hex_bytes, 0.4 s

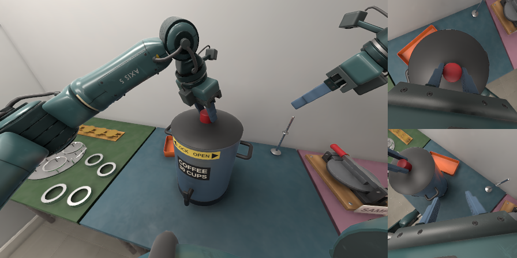R 277 140 317, -34 83 44, 79 -1 62, 62. L 40 203 352, 33 91 26, 62 0 -79, 40. Base. Head -10 36. Camera 545, 0 59 81, 100 0 0

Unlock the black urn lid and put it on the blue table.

80080080080080080070D8027FF7F99838024B1FE2800800800800800
